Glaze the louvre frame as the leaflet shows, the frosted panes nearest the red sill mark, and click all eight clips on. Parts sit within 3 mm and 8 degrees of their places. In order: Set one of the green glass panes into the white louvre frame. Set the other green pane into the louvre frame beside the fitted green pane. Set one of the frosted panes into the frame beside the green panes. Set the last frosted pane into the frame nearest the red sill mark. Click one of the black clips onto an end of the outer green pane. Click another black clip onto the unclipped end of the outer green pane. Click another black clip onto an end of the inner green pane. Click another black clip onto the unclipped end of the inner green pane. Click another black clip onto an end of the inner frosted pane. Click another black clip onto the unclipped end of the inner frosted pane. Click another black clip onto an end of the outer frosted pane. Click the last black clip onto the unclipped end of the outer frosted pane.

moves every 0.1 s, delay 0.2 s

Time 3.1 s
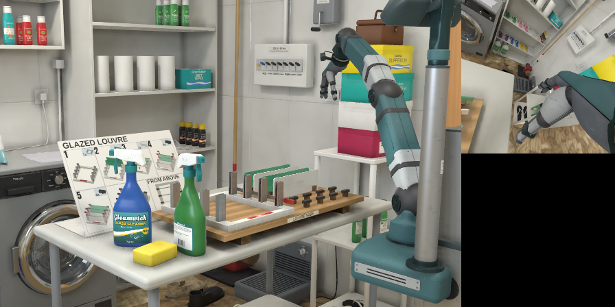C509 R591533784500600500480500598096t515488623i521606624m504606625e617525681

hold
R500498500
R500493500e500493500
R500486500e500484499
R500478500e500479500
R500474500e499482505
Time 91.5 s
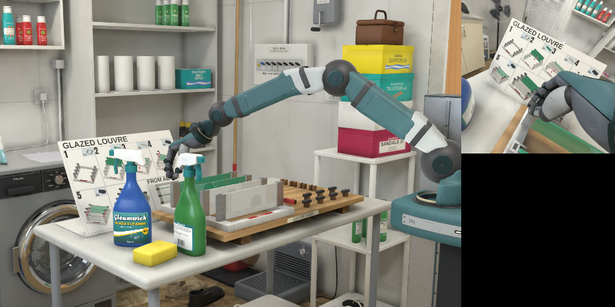C509 R458585673473594480428495570009t515535624i521559625m504558625e573510635

hold
R500500500
R499501499
R499503499
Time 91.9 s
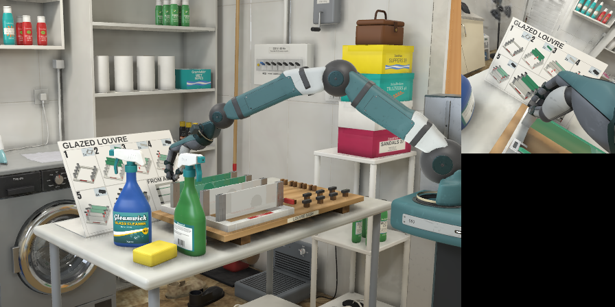C509 R458585673473594480428494569009t515535624i521559625m504558625e573511635

R500503500
R501503500
R500503500
R500503500
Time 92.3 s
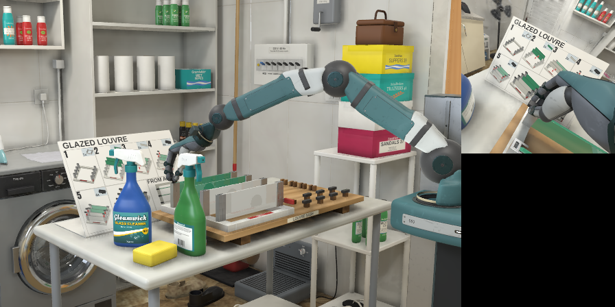C509 R458586673473594480428494569009t515535624i521559625m504558625e573511635

Rt502516495i499489496
hold
hold
R500502500t502521492i499486495m501492497
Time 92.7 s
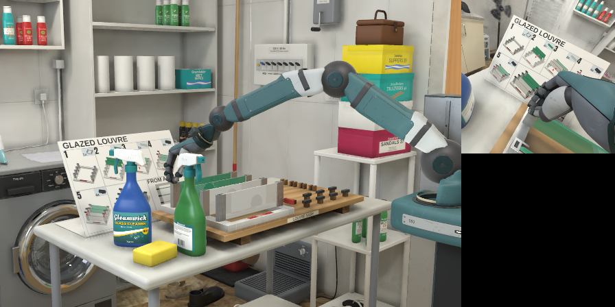C509 R458587673473594480428494569009t515535624i521559625m504558625e573511635

R500504500t502523491i499485494m501491496
R500506500
R500508500t502524490m500491496
R500510500
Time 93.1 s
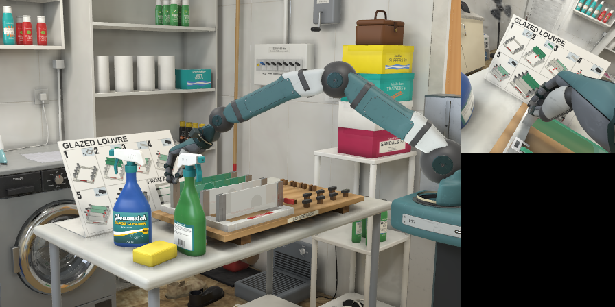C509 R458588673473594480428494569008t516535624i521559625m505558625e572512635

R500513500
R500514500
R500515500
hold
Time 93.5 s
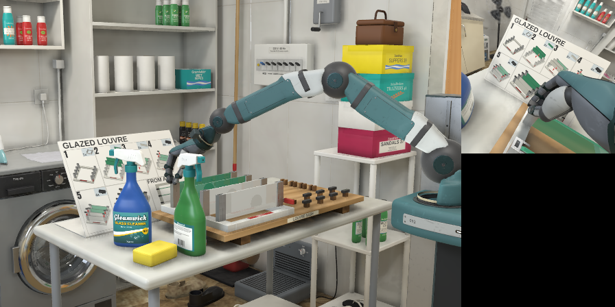C509 R458589673472594480428493569008t516535624i521559625m505558625e572512636

hold
R500509500
R500505500
R500501500
R500498500
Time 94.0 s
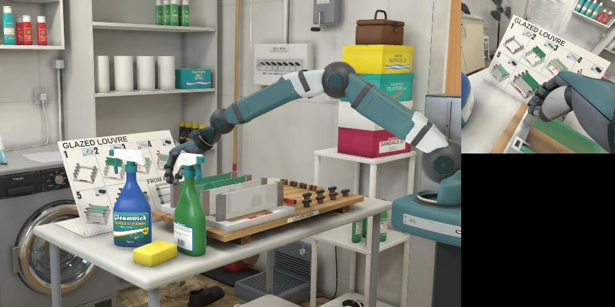C509 R458589673472594480428493569008t516536624i521559625m505558625e572512636

R500498500
hold
hold
Rt501512496i500493498m500496498
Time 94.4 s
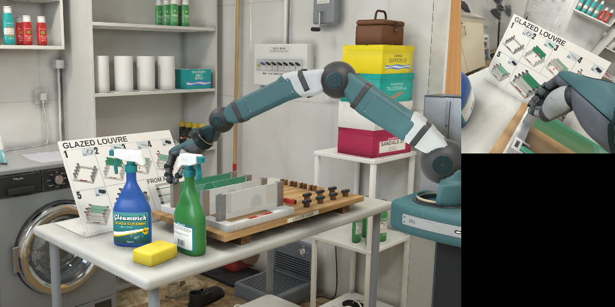C509 R458588673473594480428494569009t516535624i521559625m505558625e572512636

Rt501500500i500499500m500499500
Rt500498500i500502500m500502500
Rt500496500i500504500m500504500
Rt500494500i500507500m500508500
Rt499494500i500507500
Rt499496500i500503500m500504500
hold
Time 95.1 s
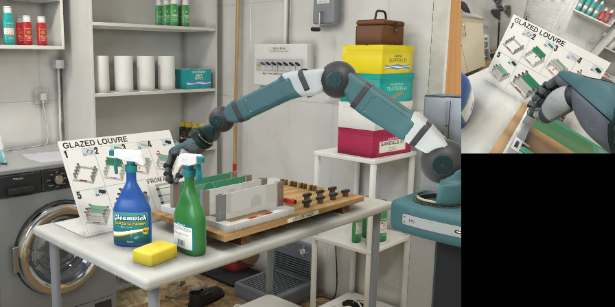C509 R458588673473594480428494569017t516531624i521563625m505562625e572511636

R500495500
R500485500
R506480497
R517481493
